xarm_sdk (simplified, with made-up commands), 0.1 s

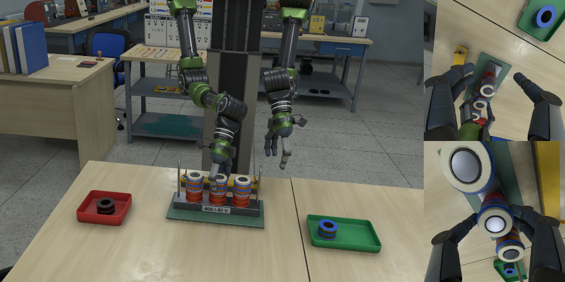R 601 -4 872, 0 0 -100, -95 31 0, 50, tips 0 -34 145, 12 34 147, -12 34 147. L 577 170 964, 0 0 -100, 94 34 0, 68, tips 0 43 146, 12 -42 147, -12 -42 147. Base. Camera 1636 35 1491, -91 -6 -42, -9 99 5
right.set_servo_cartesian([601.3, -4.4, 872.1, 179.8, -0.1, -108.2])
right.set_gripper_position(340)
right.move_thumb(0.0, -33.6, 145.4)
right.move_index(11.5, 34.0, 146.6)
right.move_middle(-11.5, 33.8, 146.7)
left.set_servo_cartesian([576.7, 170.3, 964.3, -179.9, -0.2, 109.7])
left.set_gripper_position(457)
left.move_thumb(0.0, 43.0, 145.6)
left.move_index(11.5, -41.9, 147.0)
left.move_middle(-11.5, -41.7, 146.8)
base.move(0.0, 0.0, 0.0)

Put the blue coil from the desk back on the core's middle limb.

right.set_servo_cartesian([601.2, -4.1, 871.2, 179.9, -0.1, -108.2])
right.set_gripper_position(247)
right.move_thumb(0.0, -32.7, 145.4)
right.move_index(11.5, 33.0, 146.5)
right.move_middle(-11.5, 33.2, 146.7)
left.set_servo_cartesian([576.5, 170.6, 964.4, -179.9, -0.1, 109.7])
left.move_thumb(0.0, 43.6, 145.6)
left.move_index(11.5, -42.2, 147.0)
left.move_middle(-11.5, -41.6, 146.8)
base.move(-0.1, 0.0, 0.0)
